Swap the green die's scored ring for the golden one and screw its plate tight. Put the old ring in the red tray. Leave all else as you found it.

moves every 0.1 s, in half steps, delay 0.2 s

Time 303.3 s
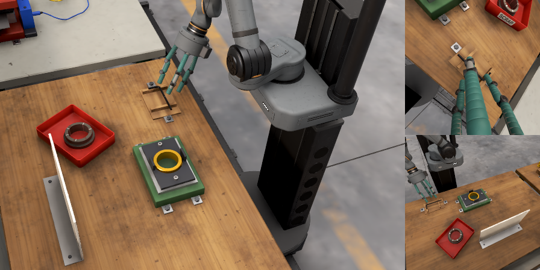C547 R491788567462585465420450466061e530671571

R488526488
R491522491
R493516494
R493514494500500500477
hold
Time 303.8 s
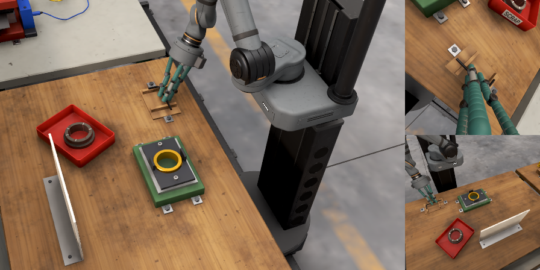C547 R488796563462585465420450466023e526677573

hold
hold
hold
hold
hold
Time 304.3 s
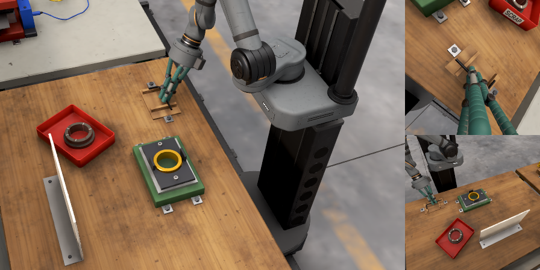C547 R487796563462586465420451466012e525678573

hold
R495500498
R495490498
R498474495
R500460491502494504500
